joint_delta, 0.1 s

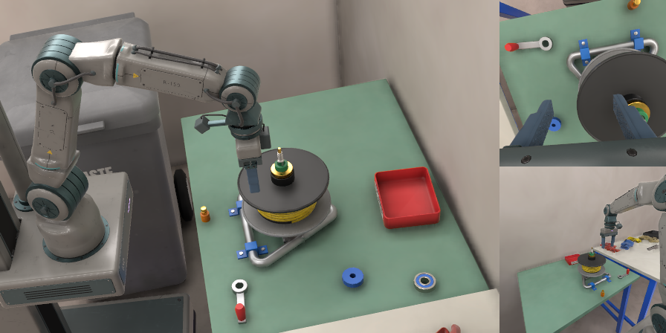R joints 20 14 8 92 -2 75 -13, 519 -111 257, 0 0 -100, -2 100 0, 70. Torso joints 385. Camera 591 -1305 1379, -5 73 -68, 99 -5 -12

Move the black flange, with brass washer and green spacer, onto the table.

R454531517439493532562500
